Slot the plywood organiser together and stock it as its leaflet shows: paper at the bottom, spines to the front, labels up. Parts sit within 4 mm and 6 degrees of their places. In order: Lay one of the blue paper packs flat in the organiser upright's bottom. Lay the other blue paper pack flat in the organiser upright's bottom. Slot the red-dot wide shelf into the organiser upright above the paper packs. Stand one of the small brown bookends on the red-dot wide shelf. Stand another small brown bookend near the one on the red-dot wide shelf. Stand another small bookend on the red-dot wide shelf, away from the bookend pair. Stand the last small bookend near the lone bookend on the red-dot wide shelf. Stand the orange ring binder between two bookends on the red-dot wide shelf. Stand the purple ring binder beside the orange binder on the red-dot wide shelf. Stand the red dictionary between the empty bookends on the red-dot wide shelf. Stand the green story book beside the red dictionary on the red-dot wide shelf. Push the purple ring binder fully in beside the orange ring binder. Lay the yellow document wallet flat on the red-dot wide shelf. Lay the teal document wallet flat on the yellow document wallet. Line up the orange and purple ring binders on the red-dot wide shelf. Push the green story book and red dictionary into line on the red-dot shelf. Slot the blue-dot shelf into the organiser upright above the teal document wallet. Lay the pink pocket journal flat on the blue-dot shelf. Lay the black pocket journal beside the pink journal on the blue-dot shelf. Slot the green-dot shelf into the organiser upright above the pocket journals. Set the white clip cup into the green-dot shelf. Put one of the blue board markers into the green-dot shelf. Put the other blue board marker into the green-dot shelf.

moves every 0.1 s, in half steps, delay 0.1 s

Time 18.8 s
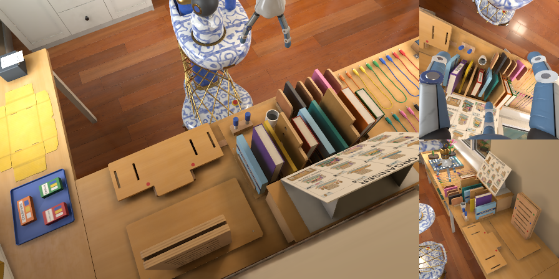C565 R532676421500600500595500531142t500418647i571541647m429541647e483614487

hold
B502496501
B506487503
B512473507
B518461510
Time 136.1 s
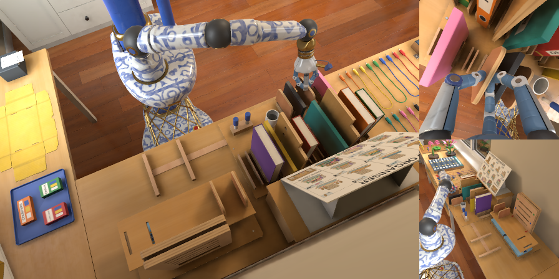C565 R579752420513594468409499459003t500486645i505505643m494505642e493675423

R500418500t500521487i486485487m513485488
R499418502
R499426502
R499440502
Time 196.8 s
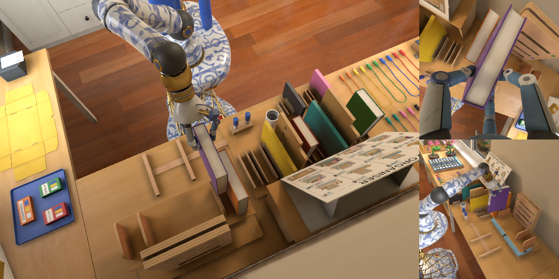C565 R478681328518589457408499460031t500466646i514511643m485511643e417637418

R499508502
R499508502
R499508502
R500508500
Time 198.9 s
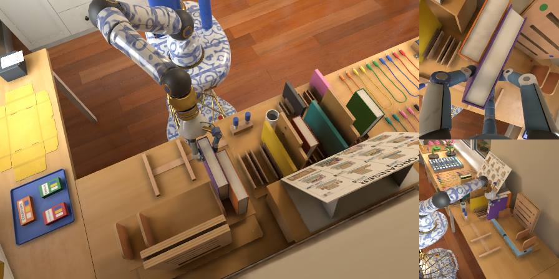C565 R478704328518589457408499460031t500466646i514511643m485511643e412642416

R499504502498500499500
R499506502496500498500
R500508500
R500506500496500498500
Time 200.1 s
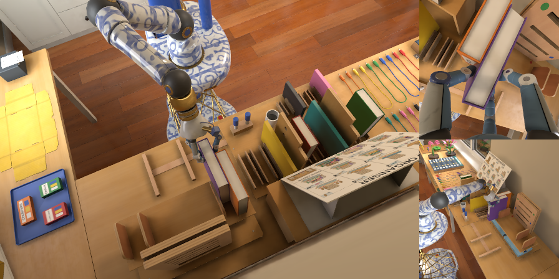C565 R478707329520586452408499460031t500466646i514511643m485511643e411641418

R499506502498500499500
R499506502
R498506499
R501498498
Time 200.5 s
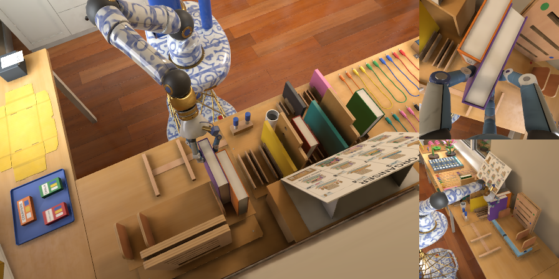C565 R478708329521585451408499460031t500466646i515511643m485511642e410641418

R500498500
hold
hold
hold
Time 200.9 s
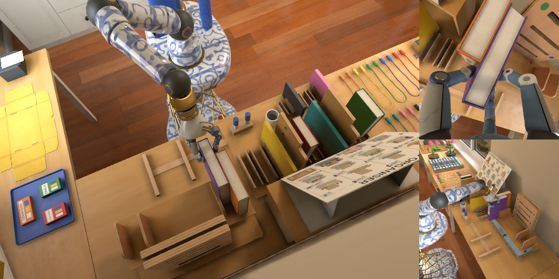C565 R478708329520585452408499460031t500466646i515511643m485511642e410641418

hold
R498500499t500518494i498492498m500494499
Rt500503499i500498500m500498500
Rt500499500i501500500m499500500
Rt500498500i502500500m498500500
Rt500499500i503501500m497500500
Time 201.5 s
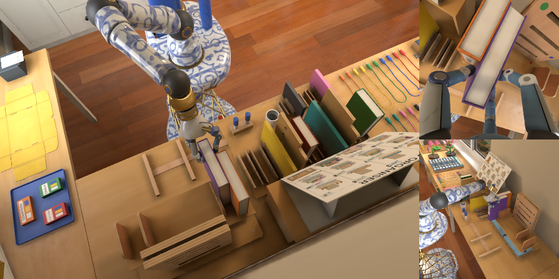C565 R478708329521585452408499460033t500464646i515512643m486512642e410641418

Rt500499500i503501500m496501500
Rt500493500i513505502m487506502
Rt500491500i515506502m482508503
Rt500494500i514506502m486506503
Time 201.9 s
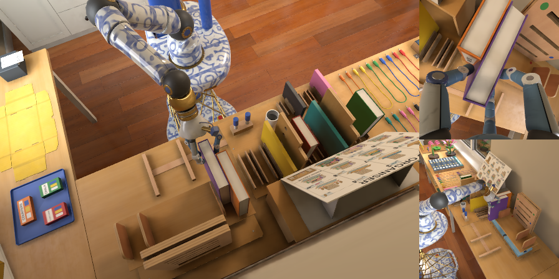C565 R478708329521585451408499460047t500459646i522515644m478515644e410641418

Rt500500501i508504502m492503502
Rt500503500i505502501m497501501
Rt500504500
Rt500503500
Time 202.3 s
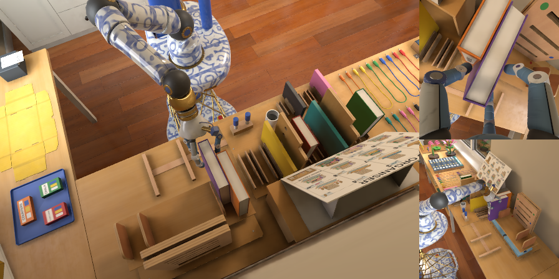C565 R478708329521585451408499460064t500457646i533520646m467520646e410641418

Rm499500500
hold
R496500509
R487500531
R477500555
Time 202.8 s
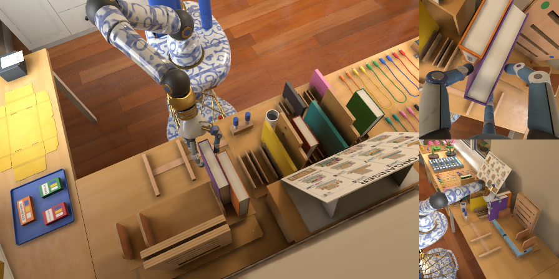C565 R478708329521585452408499460063t500460646i534520646m466520646e410641419

R470500570
R471504574
R476512577
R492526575
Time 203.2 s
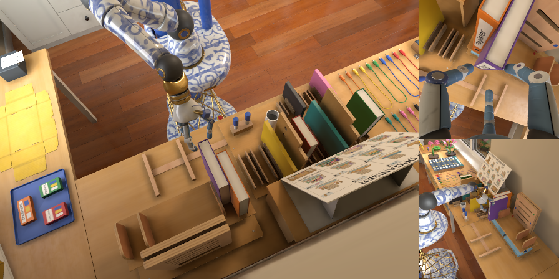C565 R472708345521585451408499460063t500460646i534520646m466520646e405637431

R519548569
R549562558
R579560540
R596550525
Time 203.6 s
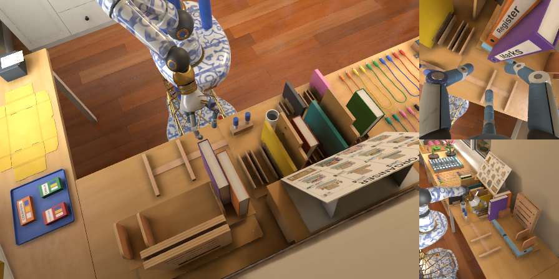C565 R477718358520585451408499460063t500460646i534520646m466520646e407633439

R605534514500500500500
R608518511496502500500
R611502510491502501500e595484460
R610488512489504500500e582494465
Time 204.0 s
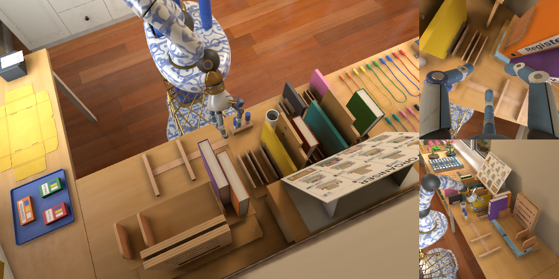C565 R496724360519584450408498461063t500460646i534520646m466520646e429625429

R607476519487506501500e577496476
R604466527485506500500e575496486
R601462538485506500500e573496492
R595468547487506501500e571500491
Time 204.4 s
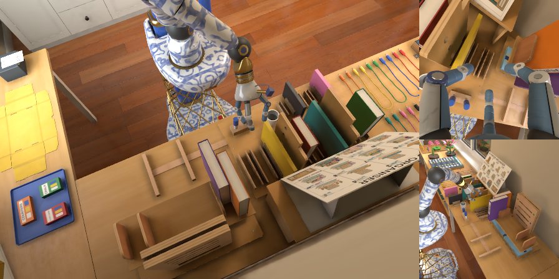C565 R521719365516578440406493466063t500460646i534520646m466520646e446624424

R593476557487504501500e575506486
R591490562487504501500e582514480
R588508565487506501500e592528472
R586530563488504502500e604542466
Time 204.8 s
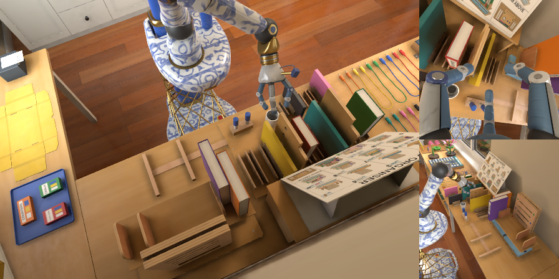C565 R541715376513572432405489471063t500460646i534520646m466520646e462625421

R582550552491504501500e609554464
R573566533491502501500e604562466
R555576504494502500500e583566468
R535572478e554560469
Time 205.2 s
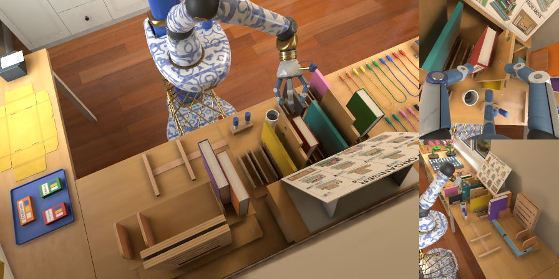C565 R557726385510567426404486474063t500460646i534520646m466520646e484636413

R517554466498500499500
R504534469
R501516483
R499504493
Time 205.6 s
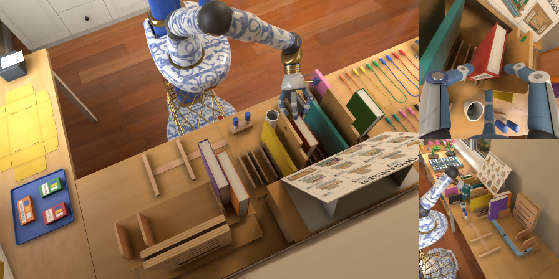C565 R560737379509566425404485475063t500460646i534520646m466520646e492645408

hold
hold
hold
R502508479497500501500
R505520457497500503500
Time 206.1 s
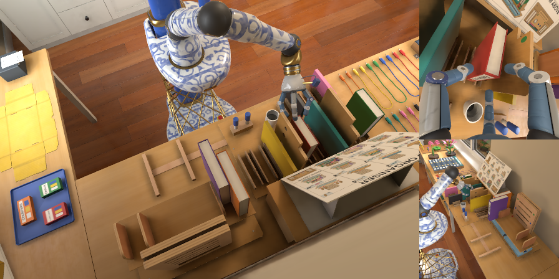C565 R560737378509566425404485475063t500460646i534520646m466520646e492646408

R506530450
R505530457
R504528465
R503524473
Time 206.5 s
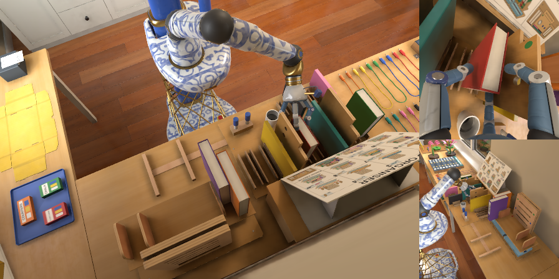C565 R561742369508565424404484476063t500460646i534520646m466520646e493651404

R500512485
hold
hold
Rt500503500i498499500m502499500
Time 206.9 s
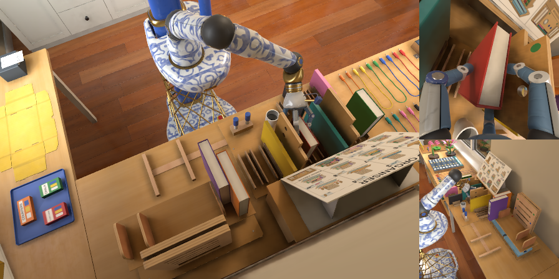C565 R561745366509565424404484475063t500460646i534520646m466520646e493653403

R500500500t500505500i496498500m504498500
hold
Rt500502500i498499500
Rt500508498i491494498m510494498
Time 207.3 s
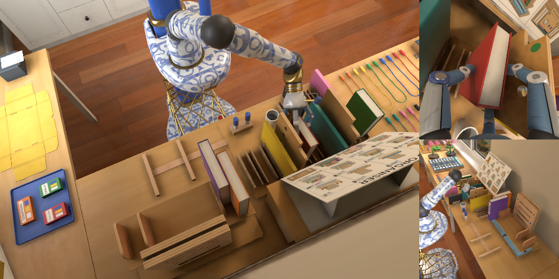C565 R562745366509565424404484475056t500464647i531518646m469518646e493653403

Rt500514495i484490494m517490494
Rt500513496i485491495
Rt500519493i482488491m517489491
Rt500521492i485487492m514488492
